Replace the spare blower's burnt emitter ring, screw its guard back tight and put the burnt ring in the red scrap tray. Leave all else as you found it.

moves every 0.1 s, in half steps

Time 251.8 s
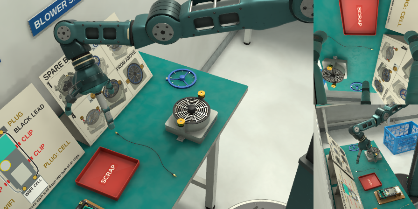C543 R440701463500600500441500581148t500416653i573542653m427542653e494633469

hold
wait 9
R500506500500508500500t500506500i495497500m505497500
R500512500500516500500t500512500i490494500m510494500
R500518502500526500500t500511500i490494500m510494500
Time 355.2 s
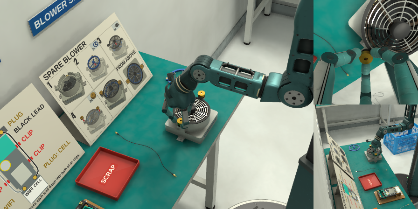C543 R501740485500600500598501480022t500481652i516509653m482510653e580681457

Rt500510496i489494494m514492494
R500500500500492500500t500510496i489494494
R500500500500480500500i489494494
R500500500500464500500i488493494m513492493
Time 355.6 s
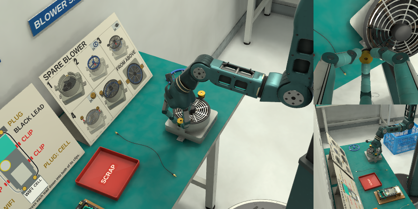C543 R501741485500600500599500490021t500482652i516509652m483510653e580681457

R500500500500448500500m513492493
R500500500500438500500t500510495m513492493
R500500500500434500500t500511495i488493493m513492493
R500500500500434500500i487493493m513492493
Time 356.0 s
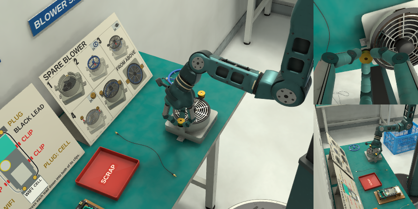C543 R501741485499600500594500534020t500482652i516509652m483510652e577681458

R500500502500434500500m514491493
R500498502500434500500i487492493
R500498500500434500500t500512494i486492492m515491492
R500498500500434498500t500513494i485491492m516490491
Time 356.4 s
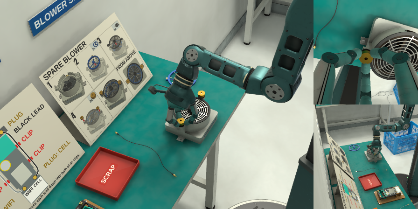C543 R501741485499600500567500574020t500482652i516509652m483510652e570681462

R500498502500436498500m516490491
R500498502500436500500m516490491
R500498502500434500500m516490491
R500498502500442500500
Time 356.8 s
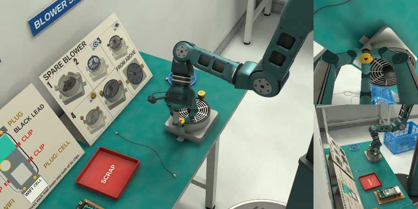C543 R501740485499600500525500597020t500482652i516509652m483510652e563680467

R498496502500456500500
R498496502500472500500
hold
R498498502500496500500
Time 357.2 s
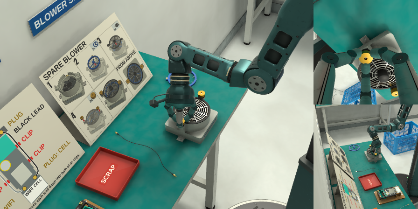C543 R501740485499600499508501600020t500482652i516509652m483510652e560679469

hold
Rm516489491
Rm516489491
Rm516489491
Rm516489491
Rm516489491
Rt500507497i492495496m508494496
Rt500499500i499500500m501500500
Ri501500500m499500500
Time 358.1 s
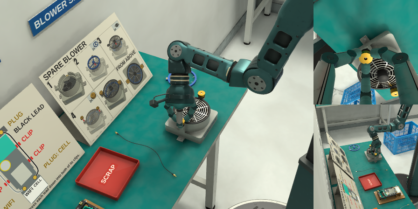C543 R501740485499600499507501600022t500481653i516509652m483510653e559679469

Rt500499500i501501500m499501500
Rt500499499i502501499m499501499
Rt500498499i503502499m498501499
Rt500494499i505503500m495503499
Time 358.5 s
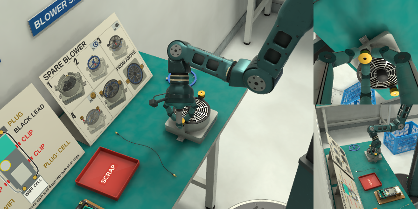C543 R501740485499600499507501600028t500478652i519511652m480511652e559679469

Rt500494500i505503501m496502500
Rt500496501
hold
R502500500500512498500
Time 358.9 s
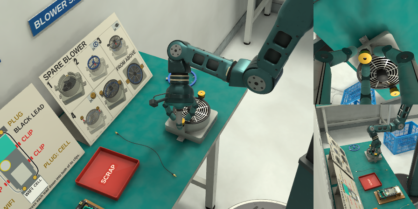C543 R501740485499600499508501600037t500473653i523513652m477513652e559679469

R502500500500530498500t500501500
R500500500500552500500
R502502498500572500500
R502500498500586502500
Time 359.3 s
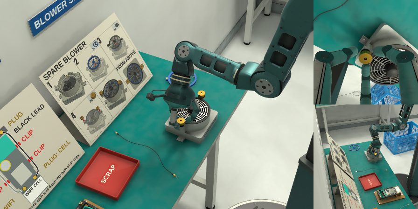C543 R501740485500600499549500587036t500474653i523513653m477513652e564680466

R502500500502592502500
R500500500502592500500
R500500498500592500500
R500502500500590502500
